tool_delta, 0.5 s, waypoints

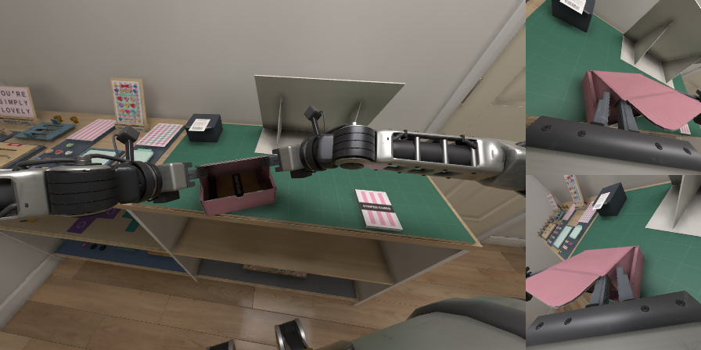R 16 295 344, -65 58 50, 75 33 58, 14. L -156 296 302, 37 58 73, 92 -34 -20, 15. Base. Head -14 45. Camera 434, 0 71 71, 100 0 0

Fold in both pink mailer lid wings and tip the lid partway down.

R468505489502516489513 L469492488499516510513 E501500
